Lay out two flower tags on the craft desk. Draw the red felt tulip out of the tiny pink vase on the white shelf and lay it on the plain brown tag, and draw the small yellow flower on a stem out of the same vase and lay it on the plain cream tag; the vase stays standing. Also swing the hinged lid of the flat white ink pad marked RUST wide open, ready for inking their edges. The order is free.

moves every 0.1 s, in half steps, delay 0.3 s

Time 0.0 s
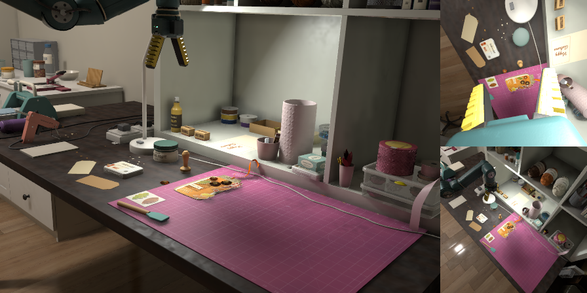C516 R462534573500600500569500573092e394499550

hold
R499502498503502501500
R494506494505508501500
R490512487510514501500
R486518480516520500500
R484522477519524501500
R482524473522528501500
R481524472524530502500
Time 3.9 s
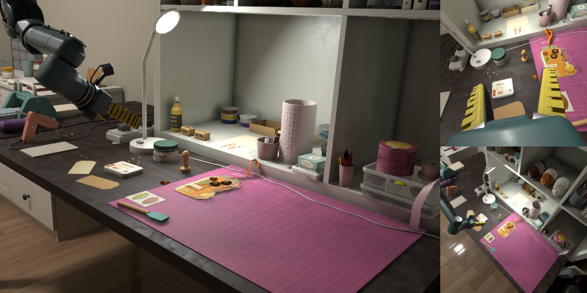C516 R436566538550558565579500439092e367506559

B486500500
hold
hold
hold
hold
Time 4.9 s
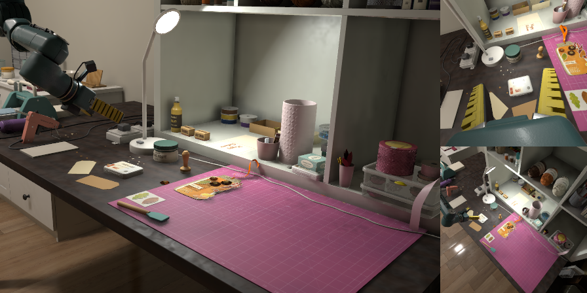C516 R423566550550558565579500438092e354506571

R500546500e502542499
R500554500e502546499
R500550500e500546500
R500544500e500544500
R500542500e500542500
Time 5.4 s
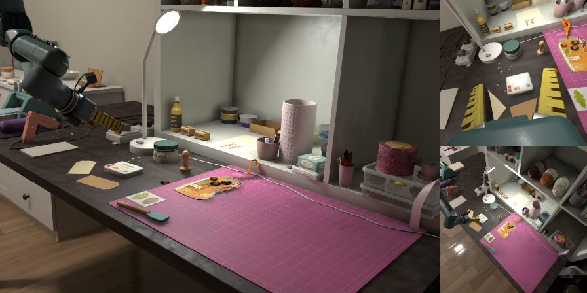C516 R423575550550557565579500439092e354513571

R500540500e498542501
R500542500e498542501
R500538500e498540501
R500528500e498536504
Re498522504
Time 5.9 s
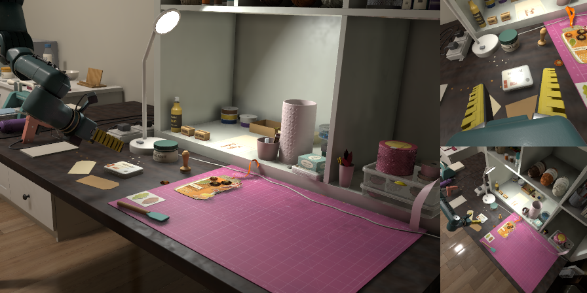C516 R423588550550558565579500438092e354525571

R500502500
hold
hold
hold
R501514506
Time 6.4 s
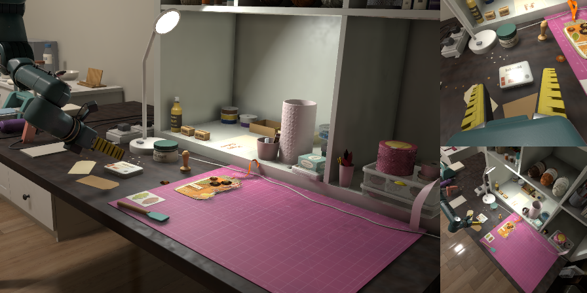C516 R423592550550558564579500438092e354532571

R503526512
R504526514
R506522510
R512530516
R518538522
R515538521
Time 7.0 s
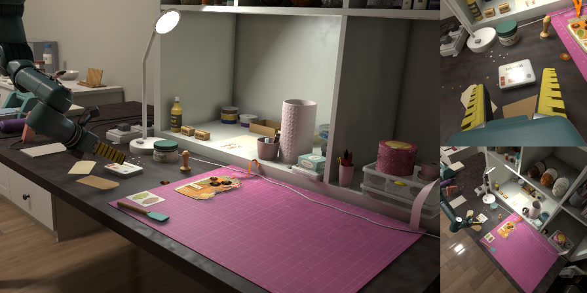C516 R424596552550557565579500439092e354533571

R510532513
R507526508
R505520504
R501514502
R498510501
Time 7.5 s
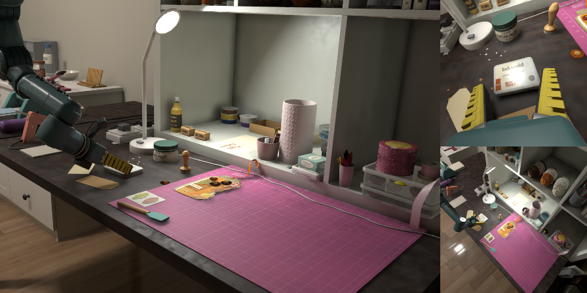C516 R427606557550557565579500439092e353536568

R498510501
hold
hold
hold
hold
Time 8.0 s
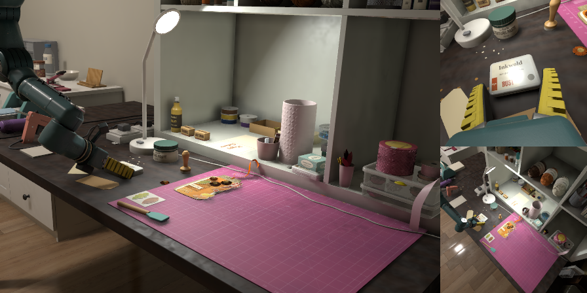C516 R428608557550558564579500439092e354537567

hold
R499500498500500500486
hold
hold
hold
hold
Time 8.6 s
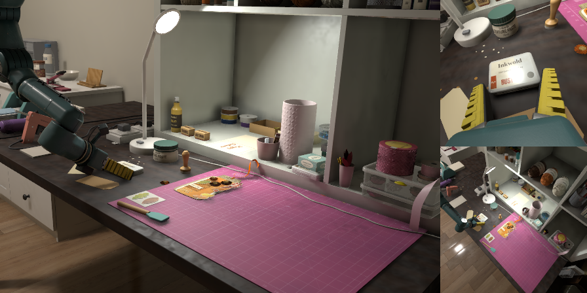C516 R428609557550558565579500439092e354537567

hold
hold
R501502502500500500491
hold
hold
hold
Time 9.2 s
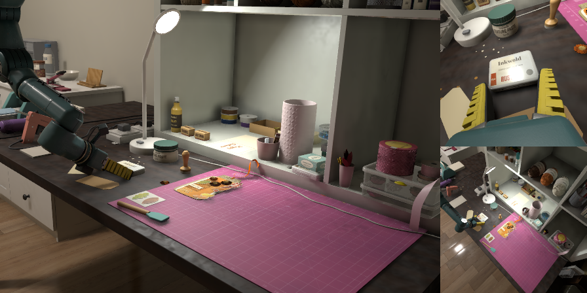C516 R428609557550558565579500439087e354537567

hold
R498502501500500500510
R498500501
hold
hold
R502498499
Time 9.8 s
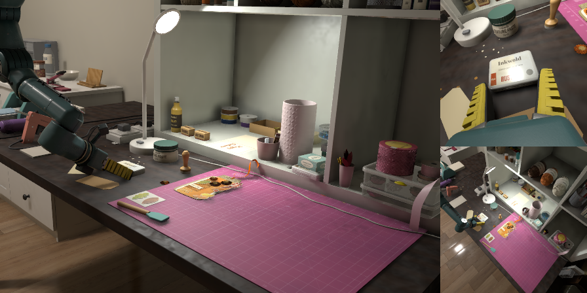C516 R428609557550558565579500439089e354537567

R499496498
R498488497500502500500
R497478499502504499500e488498511
R499472503e485498513
R500472507
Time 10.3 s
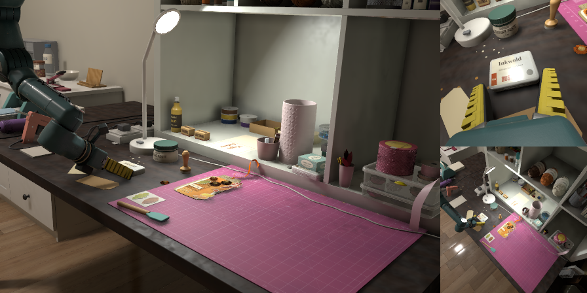C516 R428608557550558564579500438092e354537567

R501478506
R499492503500500500500
hold
R500500500
hold
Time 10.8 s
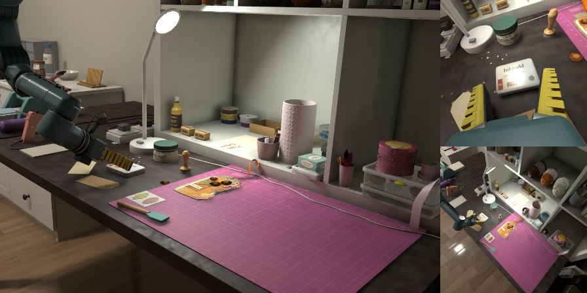C516 R427602558551557564578500437092e351535570

R504506502
R507518508
R508524509
R507522508
R502518503
R501514502
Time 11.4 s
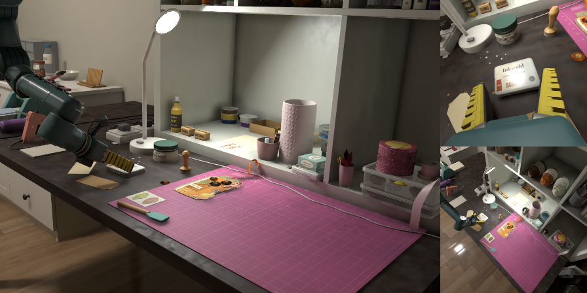C516 R428605559551557564578500437092e351536569

R498512501
hold
hold
hold
R496506500
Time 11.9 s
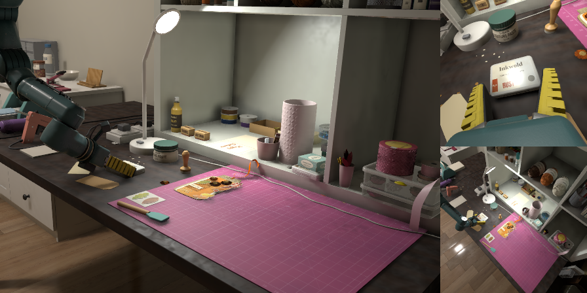C516 R429608559552557564578499437092e351537568

R496508500
hold
R494506501
hold
hold
R496508500
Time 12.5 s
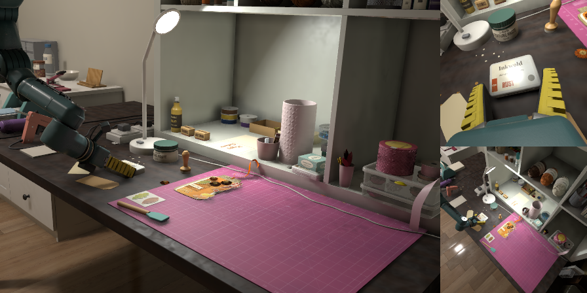C516 R429608559552557564578500437092e352537568

R496508500500500500490
R497508502500500500490
R497508502501500502490
hold
hold
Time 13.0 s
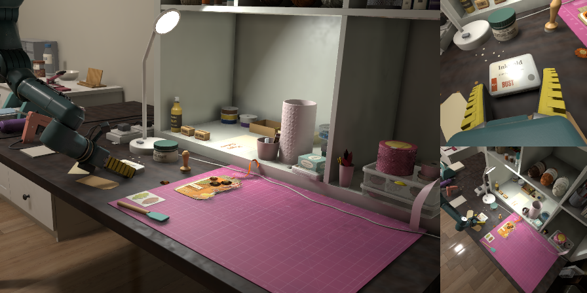C516 R429608559552557564578499437092e352537568

hold
hold
hold
R498498504494500506500
R499488505488500511500
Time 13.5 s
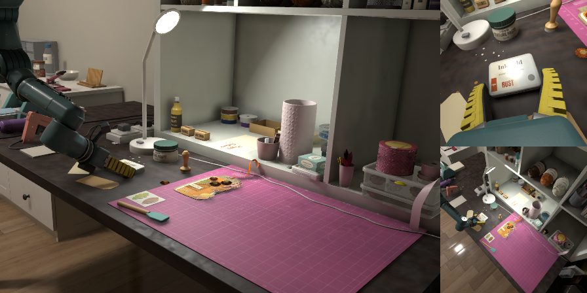C516 R429608559552557564578499437091e352537568

R503480505482500517500
R505476504477500520500
R503478505473500521500
R501480506471500522500
R503482505471500522500
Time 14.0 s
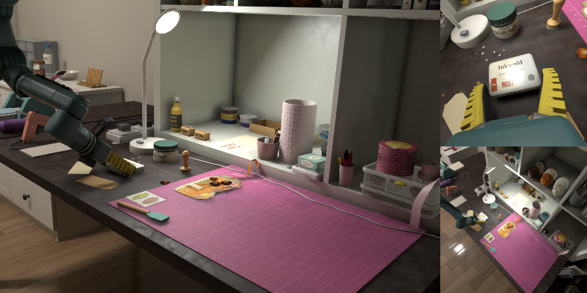C516 R429606560547566558578500437091e348535567

R501484506472500523500
R501486506472502523500
R500486507472502523500
R498488508472500523500
R498488508470500524500
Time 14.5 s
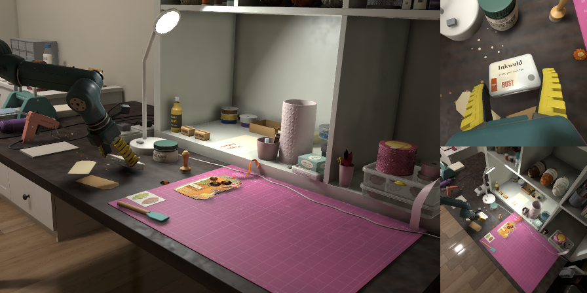C516 R430601561530588538578500437091e342530559

R497490506470500524500
R498490508472500523500
R499492510472500523500
R502492511470500524500
R502494511471500526500
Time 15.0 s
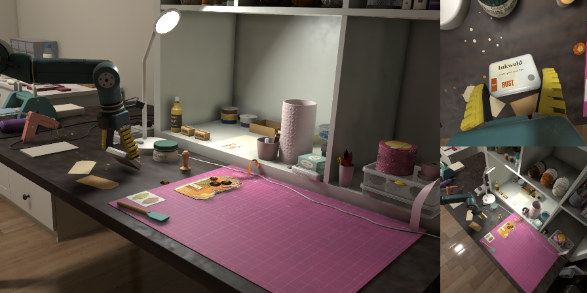C516 R429598563512598514577499437091e350530552

R502496511473500525500
R504498511472500523500
R505500513472500523500
R508500514474500522500
R510502513475500521500
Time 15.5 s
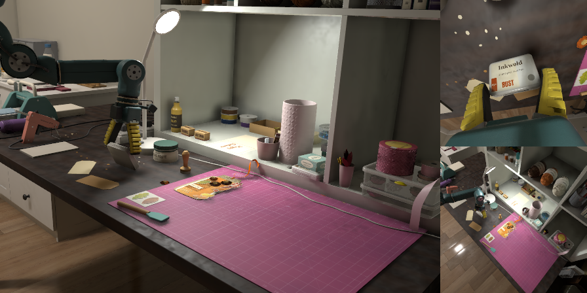C516 R429596566487598484577500437091e365532556

R509504511479500519500
R508506509481500515500
R507506508485500511500
R506504506489500509510
hold
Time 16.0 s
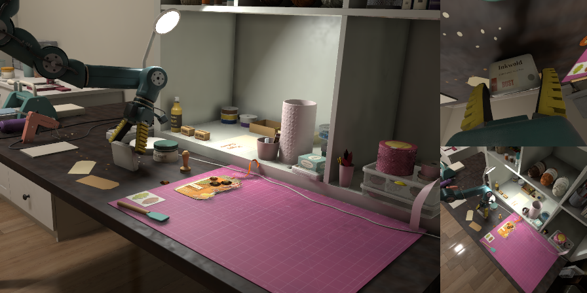C516 R431596570468586461577500437091e382533566

R501500502
hold
R502496503
R504486507502500499500e505488504
R509478511503500498500
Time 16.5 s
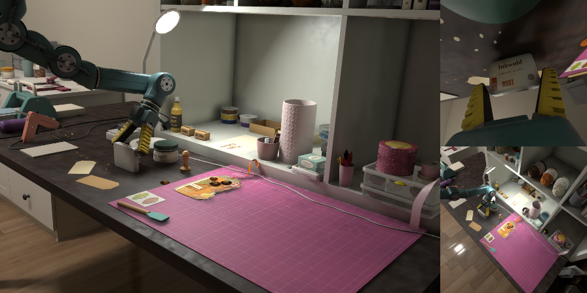C516 R432597571462580453577500437092e388533571

R508478509509500492500
R503478505515500487500
R502474503520500484500
R506470506526498480500
R504474502525490483500
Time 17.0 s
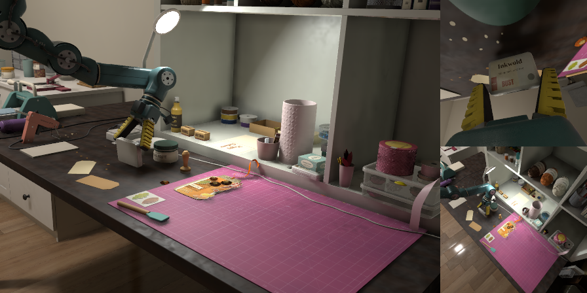C516 R434594573465583457577500437092e387531570

R502480499521482488500
R499486498516472495500
R495494496511466498500
R494498494507466500500
R497500495505480501500
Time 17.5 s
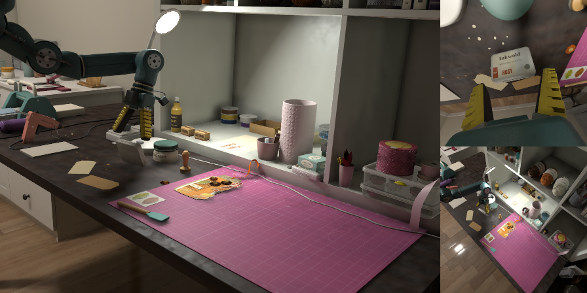C516 R435586573481595474582501443092e376529563

hold
R501500502500500500500
hold
R500500500
R500500500
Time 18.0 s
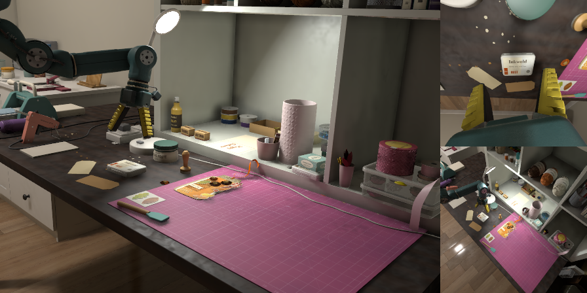C516 R434586572486596477593504462092e372529560

R500500500502494499500
R499498498503488501500
R497498495505480501500
R497498495507472500500
R494498494507468500500
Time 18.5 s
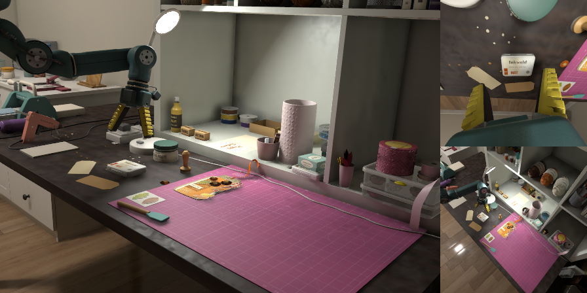C516 R434586573487596477594504465092e372529560

R497496495507466500460
R497498495507464500460
R497500495508464502460
R495500496508466502460
R498500497507466500471
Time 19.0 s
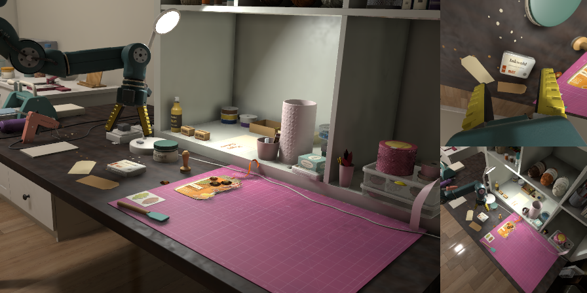C516 R433585571493598480600506493084e368529557

R498504497507464500500
R499504498510464501500
R499502498510466501500
R499502498507466500500
R499504498507464500500
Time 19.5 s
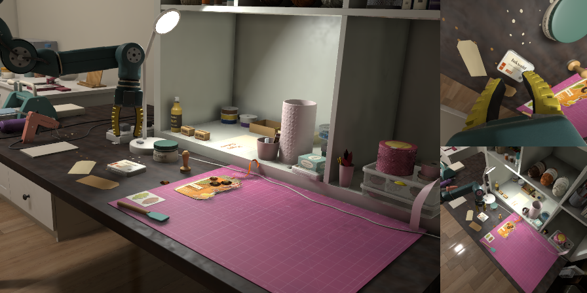C516 R432585570497599485597507524037e364529555

R497504499508464502500
R497502499510466501500
R499502498509466499500
R498504497507468500500
R499504498505474501500
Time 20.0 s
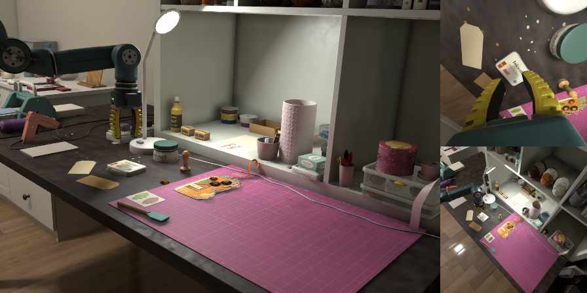C516 R432586570499600494581504558037e361528554

R500500500504480500500
R500500500503488501500
R500500500503494501500
R500500500
hold
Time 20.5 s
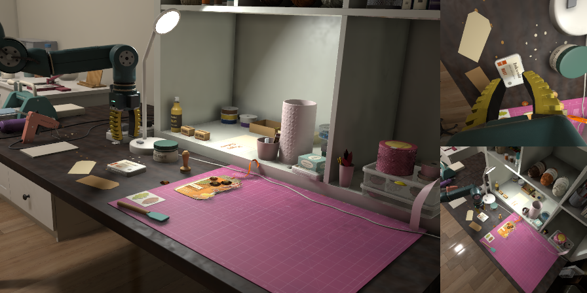C516 R432586569500600499564500577037e359528553

hold
R499502498503504501540
R498502497505510501540
R497504495513516502540
R496504493517522502540
R495506491520528502529
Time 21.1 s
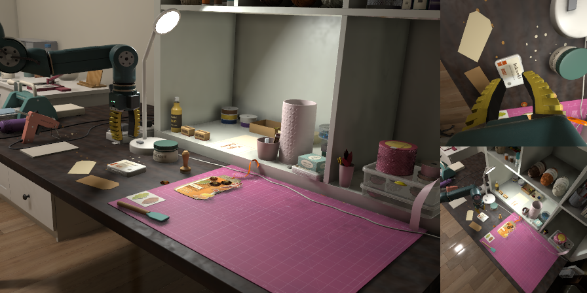C516 R431587569500600501564499577039e358528553

R497506490520530502500
R497506490523530503500
R495504491523528503500
R495504491523528503500
R497506490523530503500
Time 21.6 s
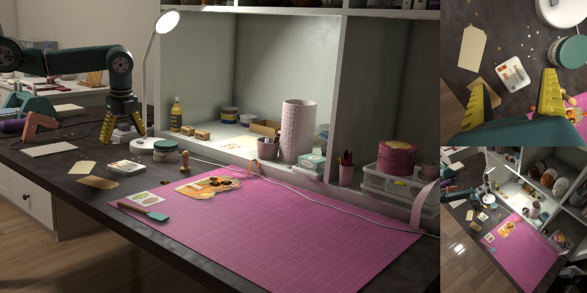C516 R431588567500599517579490560092e356528554

R496506489523530503500
R496506489522530501500
R497506490522530501500
R497506490521530504500
R497504490521530504500
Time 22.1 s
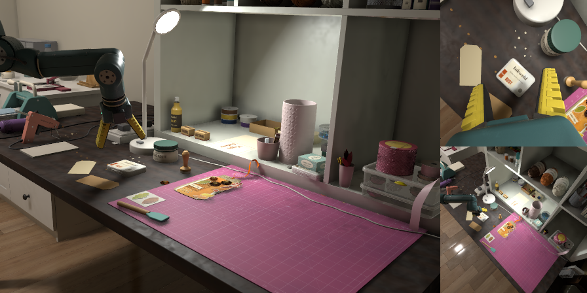C516 R429589565504593538593482533092e353528557

R497504490523528503500
R496506489523528503500
R496506489523530503500
R497506490523530503500
R497506490522530501500
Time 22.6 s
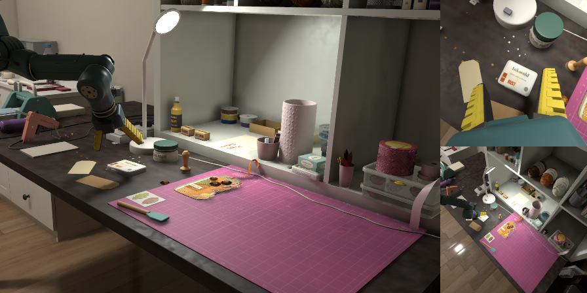C516 R428591562515583553598481501092e351528561

R497504488522530501500
R496506489523530503500
R498506489523530503500
R497506490521528504500
R498510492521528504500
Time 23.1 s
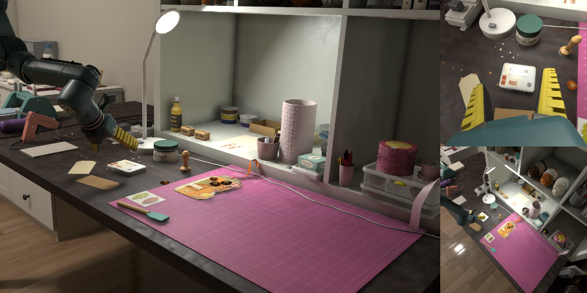C516 R427592559530571564594487470092e351529565

R501514495520526502500
R504524502512516500500
R507532508504506500500
R504522507
hold
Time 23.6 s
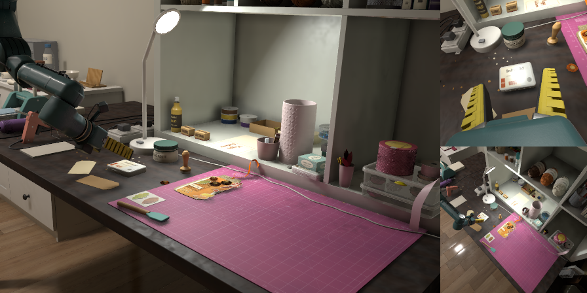C516 R427595556546559567583499444092e353530568

R500502500
Re485536513
R500500500
hold
R500500500
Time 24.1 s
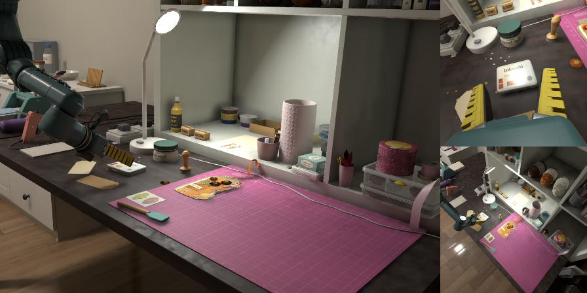C516 R428599558548557567581500442092e353531568

R503508505500502500500
R506516510
R507524512500502500500
R509528511
R508524509
R503518505
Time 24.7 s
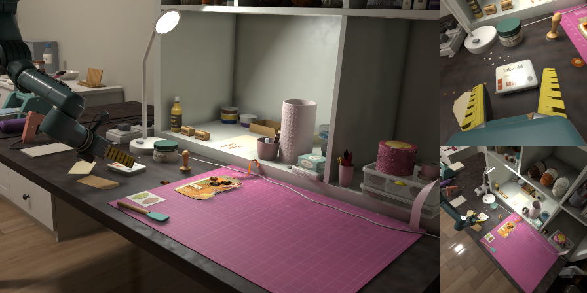C516 R428601558548557566581500441092e353532567

R501514502
R498510501
R500504500
hold
R500502500
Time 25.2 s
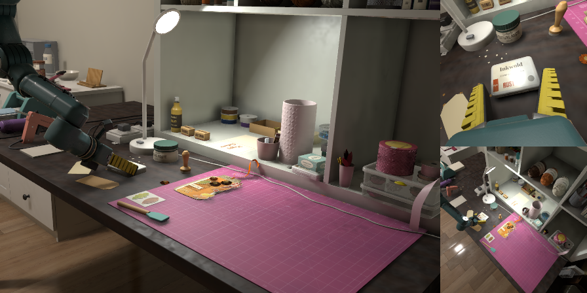C516 R430607561549557566581500441092e354534566

hold
hold
hold
R500502500500500500490
R500502500500500500490
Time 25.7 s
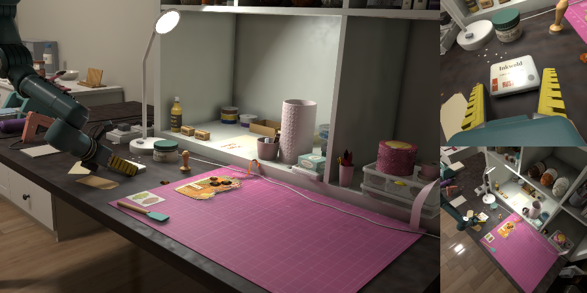C516 R430608561549557566580500441092e354534566

R500502500500500500490
hold
hold
hold
hold
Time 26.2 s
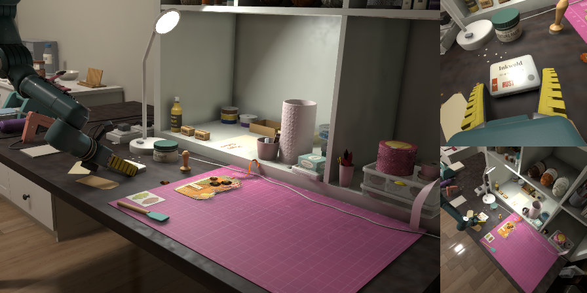C516 R430608561549557566580500441091e354534566

hold
R500494500493500504500
R501486502487500510500
R503480505481500515500
R503478505476500519500
R503478505473500521500
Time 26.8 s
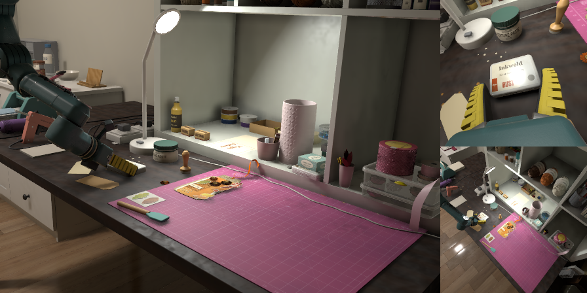C516 R430608561548559565581500441091e353533566

R503480505471500522500
R501482506470500520500
R499484505470500520500
R498486504471500522500
R500486504471500522500
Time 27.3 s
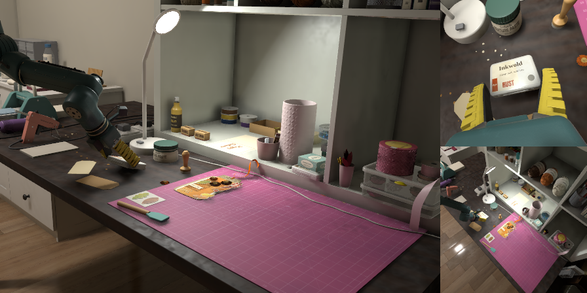C516 R431601562534582546581500441091e346527562

R499488505471500522500
R496488505471500522500
R496490505472500523500
R495492507470500524500
R498492508469500523500
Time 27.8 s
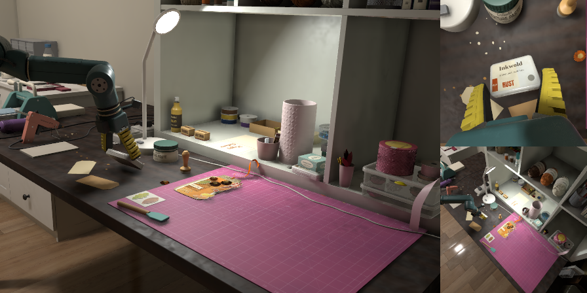C516 R430598564516597521581499441090e346527554

R498492508471500522500
R500494507471500522500
R502496511472500523500
R503498512470500524500
R504498511471500522500
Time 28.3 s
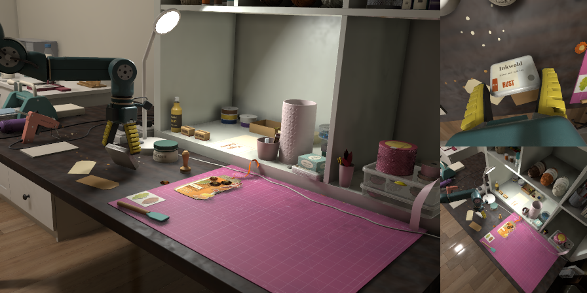C516 R429595565495600492581499441090e358528553

R507500512473500521500
R508502514474500520500
R510504513478500518500
R508506509480500514500
R506504506485500511500
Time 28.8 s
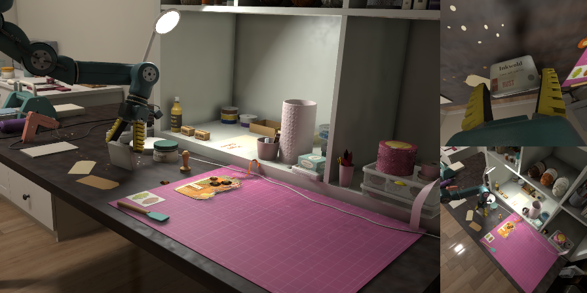C516 R430595569475591466580500441090e374530561

R504504507489500509510
hold
R501500502498500501500
hold
R501498502
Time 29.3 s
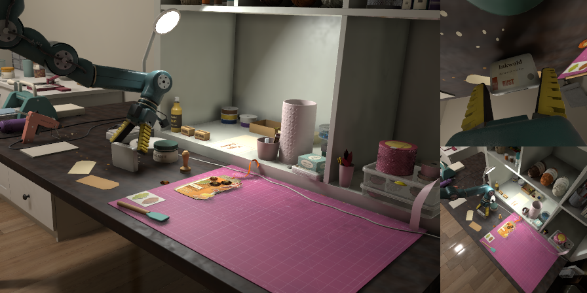C516 R432597571465581453580500441092e386531570

hold
hold
hold
R503488505502500499500
R508478509505500497500
R508476509509500492500
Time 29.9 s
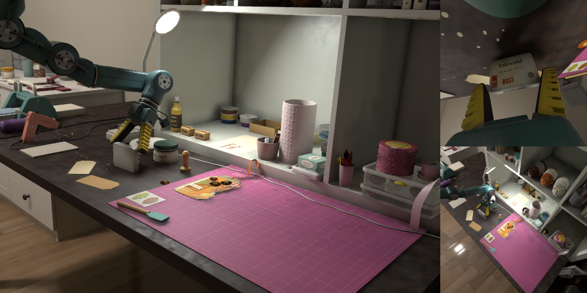C516 R432596571465581452580500441092e386531570

R504478507515500489500
R503476505521500485500
R505472504527498482500
R502474503526490485500
R501478502523482489500
